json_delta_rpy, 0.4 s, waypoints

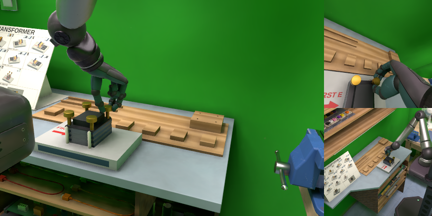R 488 2 109, 1 1 -100, 92 -40 0, 16, tips 14 30 124, 24 62 125, 6 62 125, -10 42 56, -22 41 51. Base. Camera -103 -341 361, 89 29 -34, 33 -94 6

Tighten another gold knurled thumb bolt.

{"arm": {"position": {"x": 0.9, "y": 1.2, "z": 0.6}, "rotation": {"roll": -0.3, "pitch": 0.2, "yaw": -58.4}, "grip": 0.02, "thumb": {"thumb_x": 3.9, "thumb_y": 21.9, "thumb_z": -7.3}, "index": {"index_x": -2.2, "index_y": -11.5, "index_z": -4.0}, "middle": {"middle_x": -0.3, "middle_y": -9.1, "middle_z": -3.9}, "ring": {"ring_x": -0.2, "ring_y": 0.2, "ring_z": -0.2}, "little": {"little_x": 0.5, "little_y": -0.1, "little_z": 0.1}}, "base": {"forward": -0.5, "left": -0.6, "turn_left": 0.0}}
